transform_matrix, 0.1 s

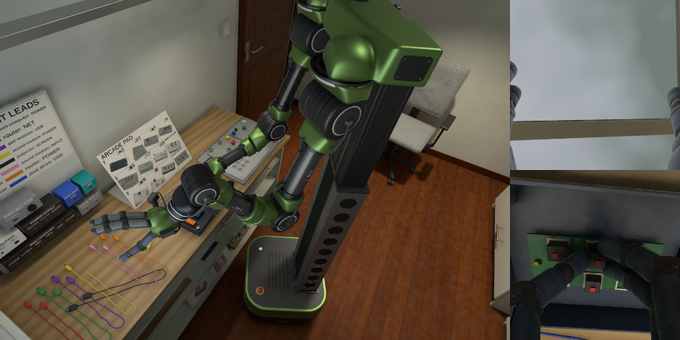R 427 -89 42, 0 0 -100, 27 96 0, 8, tips 0 -13 145, 12 11 146, -12 14 146. L 565 488 564, 87 48 -13, -11 -6 -99, 126, tips 0 75 145, 12 -74 147, -12 -74 147. Base. Camera 277 833 1184, -3 -70 -72, -100 -3 7
right matrix: -0.963 0.270 -0.001 0.427 0.270 0.963 -0.003 -0.089 0.000 -0.003 -1.000 0.042; gripper: 0.008; thumb: 0.000 -0.013 0.145; index: 0.012 0.011 0.146; middle: -0.012 0.014 0.146
left matrix: 0.480 -0.111 0.870 0.565 -0.877 -0.059 0.476 0.488 -0.002 -0.992 -0.126 0.564; gripper: 0.126; thumb: 0.000 0.075 0.145; index: 0.012 -0.074 0.147; middle: -0.012 -0.074 0.147
base: 0.000 0.000 0.000

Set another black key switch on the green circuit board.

right matrix: -0.982 0.187 0.001 0.427 0.187 0.982 -0.003 -0.090 -0.001 -0.003 -1.000 0.040; gripper: 0.000; thumb: 0.000 -0.008 0.144; index: 0.012 0.009 0.146; middle: -0.012 0.006 0.144
left matrix: 0.480 -0.111 0.870 0.565 -0.877 -0.058 0.476 0.488 -0.002 -0.992 -0.125 0.564
base: 0.000 0.000 0.001
